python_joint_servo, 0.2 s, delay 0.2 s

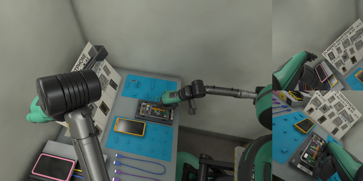R joints -24 38 7 134 30 -66 14, 360 -270 886, 1 1 -100, 99 15 1, 7, tips 17 32 107, 17 64 110, 7 43 74, -10 40 66, -21 39 60. L joints 90 9 -46 70 39 -103 39, 602 40 1254, 0 0 -100, -100 0 0, 96, tips 15 12 123, 21 -106 124, 4 -106 125, -13 -107 122, -28 -104 102. Torso joints 322. Base. Camera 376 127 1617, 20 -51 -84, -94 -35 -1
right.servo_j([-0.411, 0.670, 0.130, 2.344, 0.530, -1.159, 0.246])
right.gripper.move(0.007)
right.move_thumb(0.017, 0.032, 0.107)
right.move_index(0.017, 0.064, 0.110)
right.move_middle(0.007, 0.043, 0.074)
right.move_ring(-0.010, 0.040, 0.066)
right.move_little(-0.021, 0.039, 0.060)
left.servo_j([1.572, 0.150, -0.795, 1.220, 0.684, -1.797, 0.678])
left.gripper.move(0.096)
left.move_thumb(0.015, 0.012, 0.123)
left.move_index(0.021, -0.106, 0.124)
left.move_middle(0.004, -0.106, 0.125)
left.move_ring(-0.013, -0.107, 0.122)
left.move_little(-0.028, -0.104, 0.102)
torso.move(0.322)
base.move(0.000, 0.000, 0.000)

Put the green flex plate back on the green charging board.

right.servo_j([-0.267, 0.708, 0.103, 2.232, 0.602, -1.179, 0.217])
right.gripper.move(0.005)
right.move_index(0.018, 0.061, 0.108)
right.move_ring(-0.010, 0.040, 0.065)
left.servo_j([1.569, 0.153, -0.794, 1.228, 0.685, -1.800, 0.680])
